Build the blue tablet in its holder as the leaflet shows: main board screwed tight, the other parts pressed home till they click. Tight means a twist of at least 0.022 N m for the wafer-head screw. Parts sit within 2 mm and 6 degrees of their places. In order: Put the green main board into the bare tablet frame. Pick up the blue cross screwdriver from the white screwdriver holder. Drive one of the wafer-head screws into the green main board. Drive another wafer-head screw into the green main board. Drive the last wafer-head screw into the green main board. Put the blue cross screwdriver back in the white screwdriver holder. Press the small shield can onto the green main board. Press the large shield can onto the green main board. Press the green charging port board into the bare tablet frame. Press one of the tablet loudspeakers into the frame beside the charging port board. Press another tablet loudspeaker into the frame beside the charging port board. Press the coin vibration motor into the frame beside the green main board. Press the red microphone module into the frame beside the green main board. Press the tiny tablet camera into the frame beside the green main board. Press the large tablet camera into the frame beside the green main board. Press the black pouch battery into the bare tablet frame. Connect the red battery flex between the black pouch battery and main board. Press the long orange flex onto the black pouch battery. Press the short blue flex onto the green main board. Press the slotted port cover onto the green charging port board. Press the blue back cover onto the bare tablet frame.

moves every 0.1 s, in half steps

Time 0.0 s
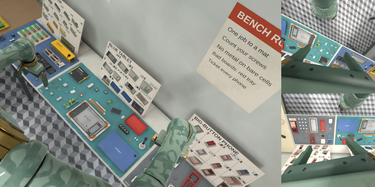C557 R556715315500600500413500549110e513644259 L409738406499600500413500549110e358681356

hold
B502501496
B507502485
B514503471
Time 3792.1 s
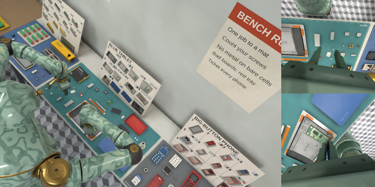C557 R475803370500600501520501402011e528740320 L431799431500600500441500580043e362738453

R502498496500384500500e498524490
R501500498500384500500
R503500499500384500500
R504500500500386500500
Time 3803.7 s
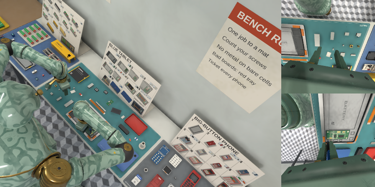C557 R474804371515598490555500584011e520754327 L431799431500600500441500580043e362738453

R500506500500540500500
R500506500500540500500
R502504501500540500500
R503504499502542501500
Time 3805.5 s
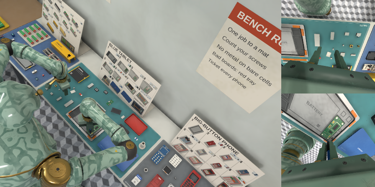C557 R475804371502598483599500515011e523747327 L431799431500600500441500580043e362738453

R503506499500536500500
R503506499500540500500
R503506499500540500500
R501506498501540498500
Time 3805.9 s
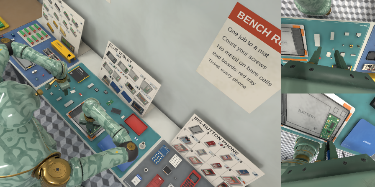C557 R476804371497598482599501487011e524746326 L431799431500600500441500580043e362738453

R501506498501540498500
R501506498500540500500
R501504498500540500500
R503506499500540500500
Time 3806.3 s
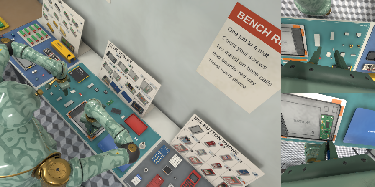C557 R476804371493598484592500460011e525745324 L431799431500600500441500580043e362738453

R503506499500540500500
R503506499500540500500
R503506499500540500500
R501506498501540498500
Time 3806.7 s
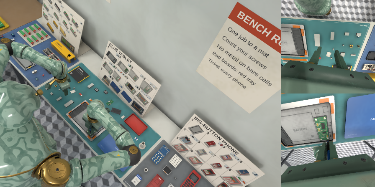C557 R476804371488598486576501435011e527744321 L431799431500600500441500580043e362738453

R501506498501532498500
hold
hold
hold
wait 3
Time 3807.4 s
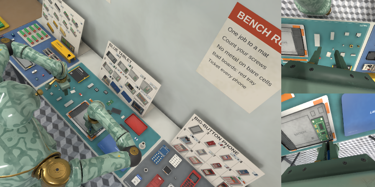C557 R476804371487598488569501428011e527743320 L431799431500600500441500580043e362738453

R500494500500500500500
R500490500
hold
hold
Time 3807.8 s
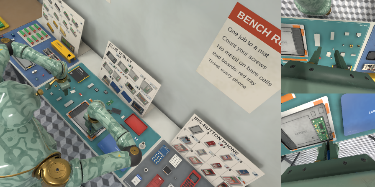C557 R476803371487598488569500428011e527743320 L431799431500600500441500580043e362738453

hold
hold
R512480497500504500500
R534464493500508500500
R564468488500512500500
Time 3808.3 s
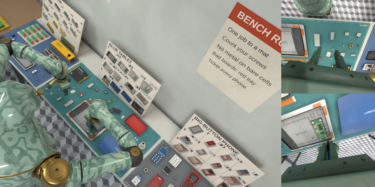C557 R479799370486598488567501426011e529740318 L431799431500600500441500580043e362738453

R589480485498512499500
R603486483500512500500
R605488482500512500500
R606490480500514500500
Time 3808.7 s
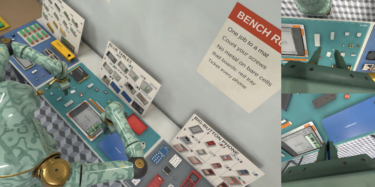C557 R497796368485598489561501421011e533736305 L431799431500600500441500580043e362738453

R605490482499514497500
R603490483499512497500
R605488484501512498500
R605488484500512500500
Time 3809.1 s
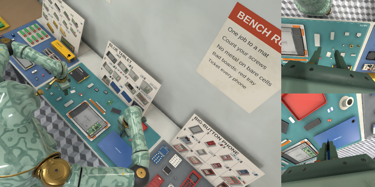C557 R522793364484598491552500415011e534734296 L431799431500600500441500580043e362738453

R605490482500512500500
R603494483501512498500
R598498483501510498500
R580502486499508497500
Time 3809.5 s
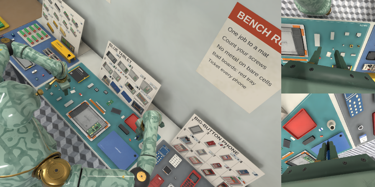C557 R544792360483598492545501411011e534734294 L431799431500600500441500580043e362738453

R559506490499506497500
R529514497
R509520499
R500526500
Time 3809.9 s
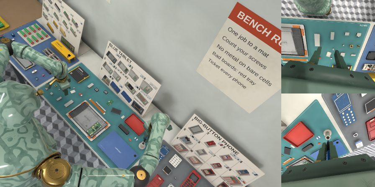C557 R552795359483598492542500409011e534735296 L431799431500600500441500580043e362738453

R498526499
R497526501
R499522502
R498514499
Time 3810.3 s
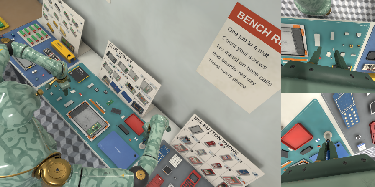C557 R552800359484598492542500409011e533738297 L431799431500600500441500580043e362738453

R498504499
hold
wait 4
R500500500
R500504500
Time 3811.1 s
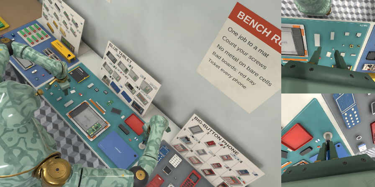C557 R552801359484598492542500409011e533739296 L431799431500600500441500580043e362738453

R499506497
R499508497
R499508497
R498508499
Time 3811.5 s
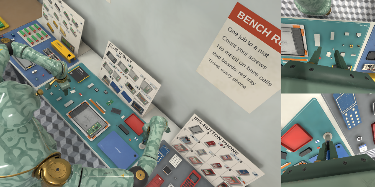C557 R552803359484598492542500409011e533739296 L431799431500600500441500580043e362738453

R500508500
R500508500
R500508500
R498508499
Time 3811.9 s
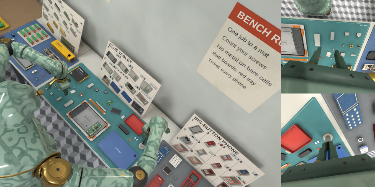C557 R552805359484598492542500409011e533740297 L431799431500600500441500580043e362738453

R498508499
R500506500
R500504500
hold
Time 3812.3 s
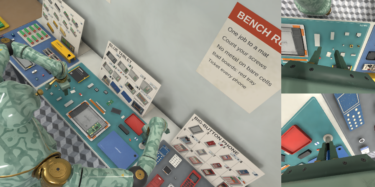C557 R552806359484598492542500409011e532741297 L431799431500600500441500580043e362738453

hold
R499500497500502500519
hold
hold
